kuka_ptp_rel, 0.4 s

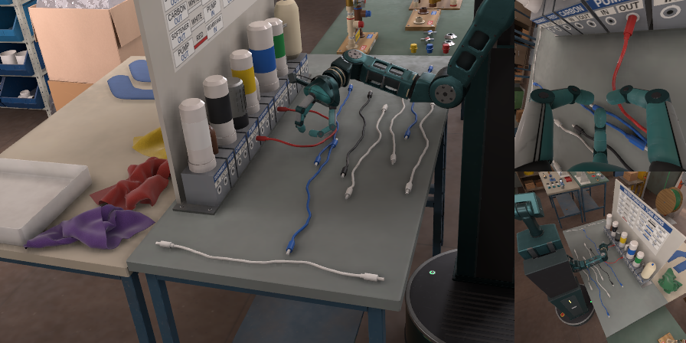R joints 97 19 88 79 -77 104, 220 -493 68, 61 -32 -72, -69 22 -68, 22, tips 0 -19 137, 17 10 137, -16 9 136. Torso joints 661. Base. Camera 1656 18 850, -79 -36 -50, -35 93 -12

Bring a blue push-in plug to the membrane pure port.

PTP_REL {A1 0.04, A2 8.33, A3 -9.92, A4 -0.38, A5 -22.80, A6 -2.16}
GRIP(22.2)
